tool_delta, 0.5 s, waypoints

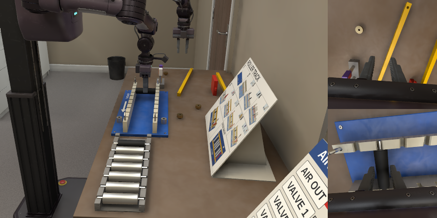R -68 525 1370, 0 100 0, -1 0 -100, 33. L 112 429 1703, 0 100 0, 100 0 -1, 32. Base. Camera 573, 1 42 91, 100 -3 0

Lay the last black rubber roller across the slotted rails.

R497580458500500500504 L499500499500500500500 B500500500
